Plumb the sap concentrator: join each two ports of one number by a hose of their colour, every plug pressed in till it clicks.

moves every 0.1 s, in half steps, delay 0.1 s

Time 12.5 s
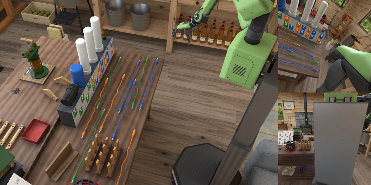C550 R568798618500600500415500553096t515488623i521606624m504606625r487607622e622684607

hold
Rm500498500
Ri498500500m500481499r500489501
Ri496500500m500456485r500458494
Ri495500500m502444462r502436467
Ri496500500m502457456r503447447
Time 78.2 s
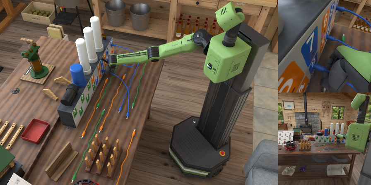C550 R438880615458589483526530592000t517538605i519554607m507545562r490544555e523814597

hold
hold
R492492504502498502500t502512493i503487492m500500501r500499501
R502492504506498500500t501505498i501496497m500499505r500498504
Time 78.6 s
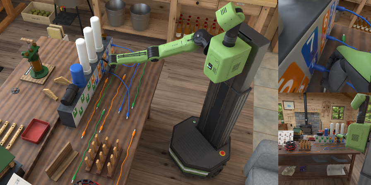C550 R438879615458589483526530592000t517538605i519554607m507545562r490544555e523814597

R506494502t500496501i499506500m500499510r500498506
R508494500504500498500t500492503i499510500m500499507r500496508
R510494499t500490503i499510500r500498507
R510492499504500500500t500494500m499500502
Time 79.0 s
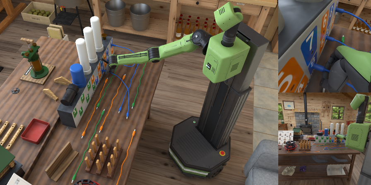C550 R439879615459590486526527593004t517533607i518561607m507544570r490540563e526818599

R508486504504500498500t500498499i499502500m499500504r500501502
R508476504506498498500t500501499
R510456491506496496500i500499500m500500502
R511446475504492494500
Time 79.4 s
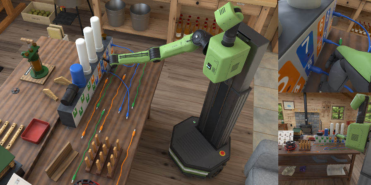C550 R440876616460591488526524594010t517529607i517565608m506543574r490540566e527819601

R500450458504478500500
R489468445504460506500
R488484433506450508500
R496490426506450506500
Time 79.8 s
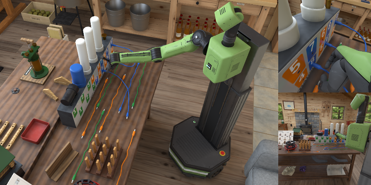C550 R440866607462591484506520598009t517530607i518565608m506543574r490540566e531823603

R512496421506450502500
R527500416508450498500
R547504415510450493500
R562504418510454491500
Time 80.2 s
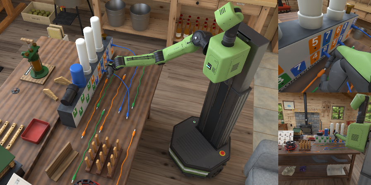C550 R443866593467592477476515596009t517530607i518565608m506543574r490540566e535828602

R566506428508462492500
R559506445504474494500
R536504468502486496500
R513502487
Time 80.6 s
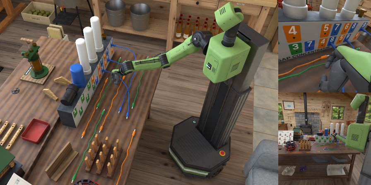C550 R456866579479594475452512587009t517530607i518565608m506543574r490540566e543835602

hold
hold
hold
hold
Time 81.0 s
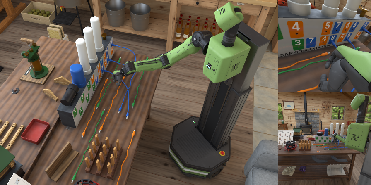C550 R458867577480595475450512586009t517530607i518565608m506543574r490540566e544836602

B500500495
B500500481
B500500462
R500500502 B500500446
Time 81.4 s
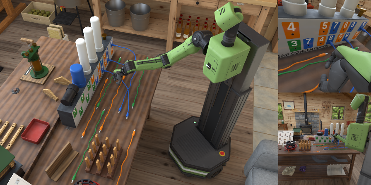C550 R459867585479595476454512588009t517530607i518565608m506543574r490540566e547836606

R500500504 B500500440
B500500445
B500500459
B500500479
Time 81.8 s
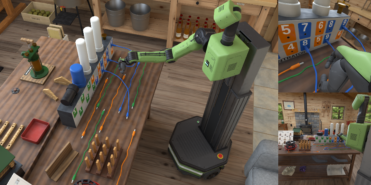C550 R466867612475595479468512594009t517530607i518565608m506543574r490540566e556836619

R499498496
R499498496
hold
hold
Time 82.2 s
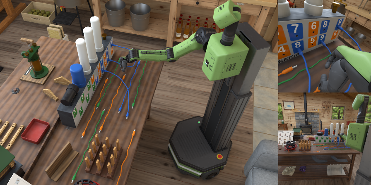C550 R466867613475595479469512594009t517530607i518565608m506543574r490540566e556836619

hold
R503502464499486502500
R503504429497470503500
R508506398498456507500
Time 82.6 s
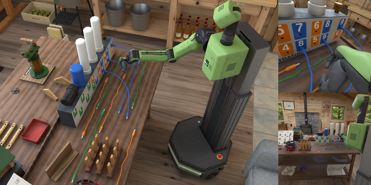C550 R467867606476594476460513591009t517530607i518565608m506543574r490540566e557837617

R509506388498448509500
R513506380497444513500
R515504380498446515500
R518506377498446517500
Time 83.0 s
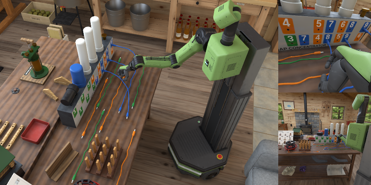C550 R469868583480592466428510569009t517530607i518565608m506543574r490540566e564844608

R522506374499448519500
R527506370498448521500
R531506371498452523500
R531508378498456521500
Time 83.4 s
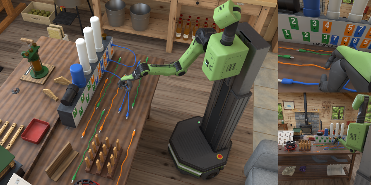C550 R473869560481589459409500542009t517530607i518565608m506543574r490540566e570848598

R532512388499462521500
R527520408500470515500
R522528428502478508500
R512532453500488500500
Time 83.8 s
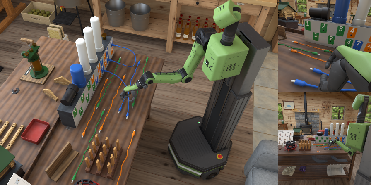C550 R479872538481587455402487517009t517530607i518565608m506543574r490540566e580852582

R507534473500494494500
R503522487
R501508496499500498500
hold
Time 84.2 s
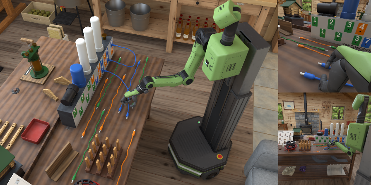C550 R480877534484587454402490515009t517530607i518565608m506543574r490540566e580851580

hold
hold
R496516478498498494500
R495530460497496490500
R495538458499496488500
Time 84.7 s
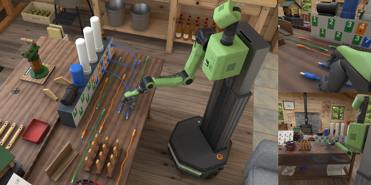C550 R480879532487587453401492514009t517530607i518565608m506543574r490540566e578851577

R497538474501498489500
R497532488502498491500
R499526496502498493500
R499516498
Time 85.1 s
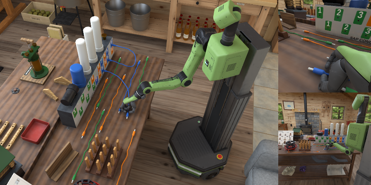C550 R480886527493588454401499513009t517530607i518565608m506543574r490540566e576849574

hold
hold
hold
Rt500503500i500496500
Ri500495500
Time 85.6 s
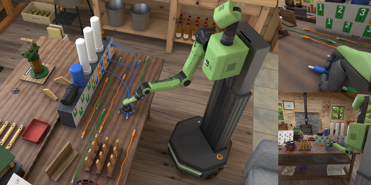C550 R480887527494589454401500512009t517530606i518564608m506543574r490540566e575849574

Rt500504500
Ri501495500
Ri501495500
Rt500502500
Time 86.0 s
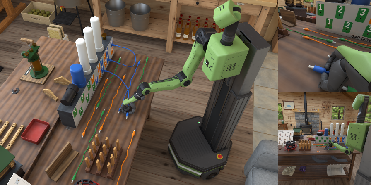C550 R480887526494589454401500512002t518534606i518559608m506543574r490540566e575849574

Rt500500499i500498499
Rt500507497i501492496m500500498r500500498
Rt501513493i502487492m500500497r500500497
Rt502515492i503486491m500500497
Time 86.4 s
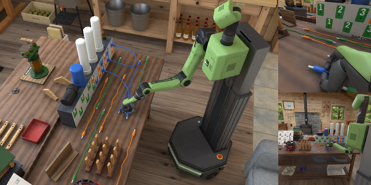C550 R480887526494589454401500512001t518534606i519557607m506543574r490540565e575849574

R501498504500500500500t501515492i502487492m500500497r500500497
R500478516500502506500t501510496i500491496m500500497r500500497
R501454533499504513500t500505499i500495499m500500497
R497434559499508513500t501505498m500500497r500500497
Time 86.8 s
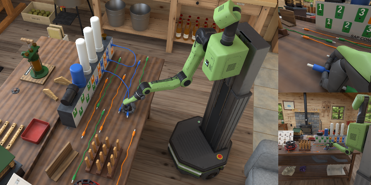C550 R480886528493589454401499513000t518537605i520554606m506543570r490540562e576850575

R491426581501516510500t501506497i499494497m500500497
R482430600501524504500t501507497i501493497m500500497r500501497
R479442612499530496500t501509496i501492496m500500497
R474452617499538490500t501510495i501490495r500501498
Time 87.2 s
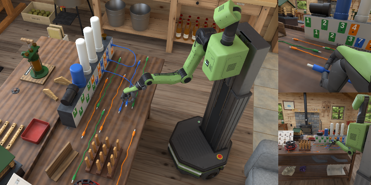C550 R478872543482588456403492523000t517536606i519555608m506544566r490540558e577851586

R470458620501542487500t502512494i502489494m500501498r500501499
R469464622502546483500t502513493i503488493r500501499
R470470620501550481500t502515492i503487492r500501499
R474474617499554482500t502516491i503486491r500501499
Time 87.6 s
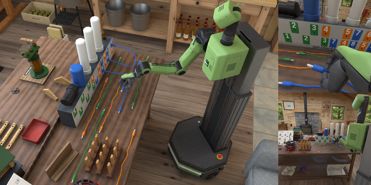C550 R472864567478590462413500550000t517536606i519554608m506544563r490542556e568847601

R475478613500554484500
R479482605500554484500
R482484600500554484500
R483486596498554484500t502514492i503487492
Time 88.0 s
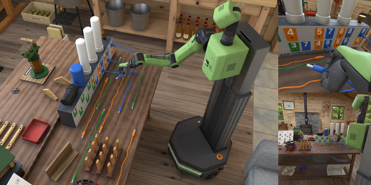C550 R467859590476592469439510578000t517537606i519554607m506545563r490543556e558840611

R485488595498554486500t502512493i502488493m500501499
R486490595499556488500t501508496i501492496
R488492594497556490500t501507497i501493497
R488494594498556492500
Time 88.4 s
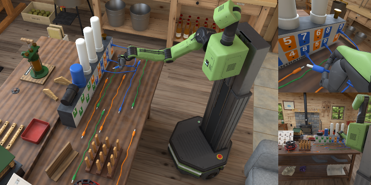C550 R463857609475594477474516595000t517537606i519554608m506545562r490543556e550832615

R488500594496556495500t501508496i501492496
R485506595498554501500t502510495i502491495
R482516592497548505500t502512494i502489494
R479524576498532509500t502513493i503488493
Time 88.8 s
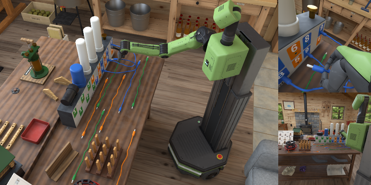C550 R459858631470594486518519596000t517536606i519554608m506546562r490543556e541822619

R476528556501518512500t502515491i502487491
R478530535501504512500t502516490i502485490
R481526520501498510500t502514492i503487492
R488516508t502513493i503488493
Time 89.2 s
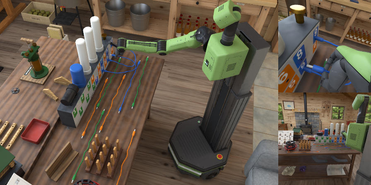C550 R455863641463592490528522594000t517537606i519554608m506545562r490543556e540820620

R496506501501498504500t501508496i501493496
R500500500501500502500
R502500499
hold
